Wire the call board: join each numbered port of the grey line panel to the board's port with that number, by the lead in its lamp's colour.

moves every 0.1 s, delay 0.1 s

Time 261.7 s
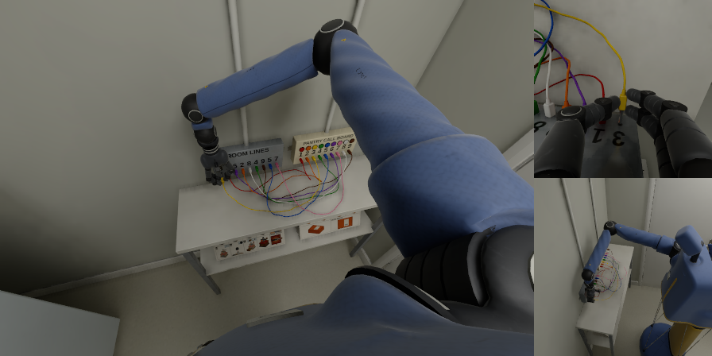C547 R448662400504600506404505471007t500484676i515514678m485514678e542532395 E478548

R498499502
R499499500
hold
hold
R498497502
R497496507
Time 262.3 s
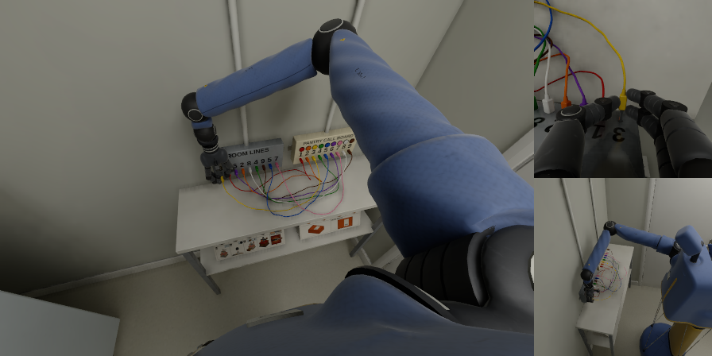C547 R448662402504600506404505471007t500484676i515514678m485514678e541532395 E478548

R497496509
R497497508t500514494i500487495m500488496
R497497506t500516492i500486494m500487494
Rt500518491i500484493m500485493
hold
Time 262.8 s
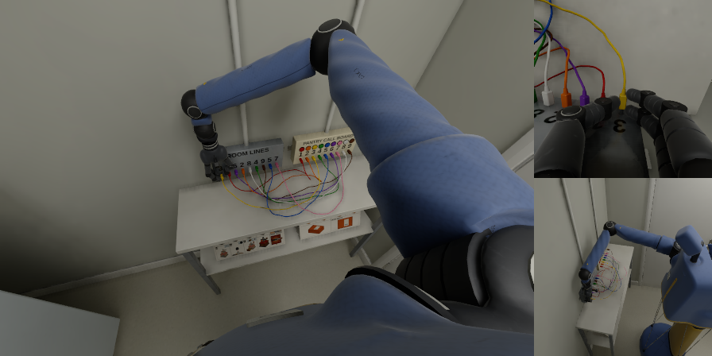C547 R447661406504600506405505471007t500484676i515514678m485514678e540532395 E478548

Rm500486494
Rt500514494i500488495m500489495
Rt500505499i500496499m500496499
Rt500499500i500501500m500501500
Rt500498500i500502500m500502500
Rt500497499i500503499m500503499
Ri500503500m500503500
Rt500497500i500502500
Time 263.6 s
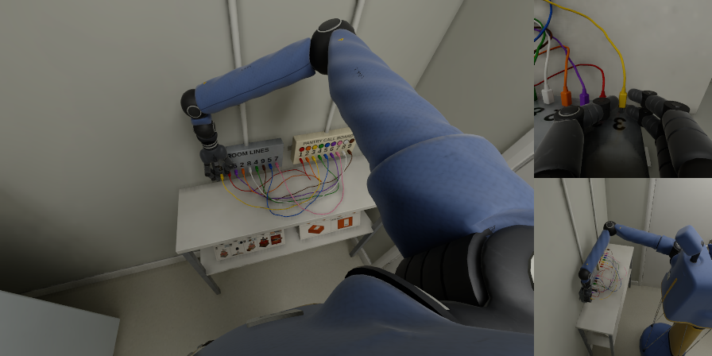C547 R446661406504600506404505471012t500482676i515517678m485516678e540532395 E478548

Rm500502500
R500498498m500502500
R501494495t500497501m500502500
R503491491m500501500
R508490482502501500500t500499500i500501500m500501500
R513493475504502500500m500501500e512494500
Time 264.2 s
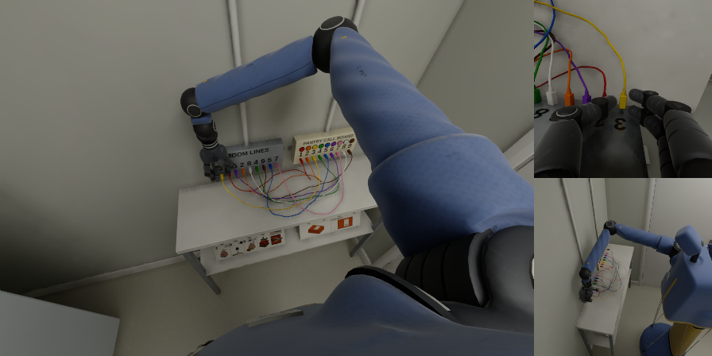C547 R448659404504600507404505471018t500479676i515519678m485519678e542531394 E478548

R517497472505503500500i500501500e512496500
R518502474505503500500i500501500e512502501
R513509485e507507501
R506514497t500500501
R500510505
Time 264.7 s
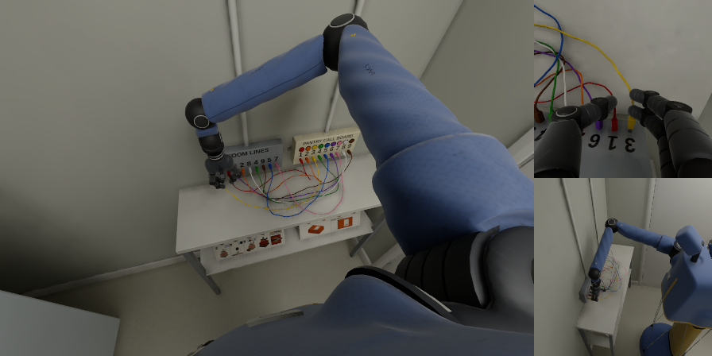C547 R455660394503599514403507475018t500479676i515520678m485520678e547529395 E478548

R498501509
R497498510m500501501
R497496511501501500500m500502501
R496496512
R496496514m500502501
